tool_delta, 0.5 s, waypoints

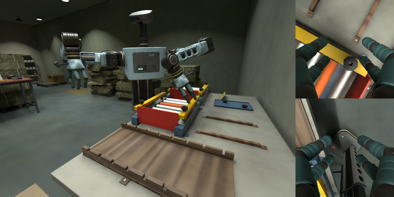R -365 122 687, 1 100 0, -79 0 61, 39, tips 19 -28 131, 19 28 131, -19 28 131, -19 -28 131. L 221 203 689, 51 86 -1, -3 1 -100, 54, tips 19 35 131, 19 -35 131, -19 -35 131, -19 35 131. Base. Camera 379, -1 28 96, 100 3 0

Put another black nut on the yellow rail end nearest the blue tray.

R490499495500501500499t500500500i500500500m500500500r500499500 L506494502499499500501t500500500i500500500m500500500r500500500 B409573629
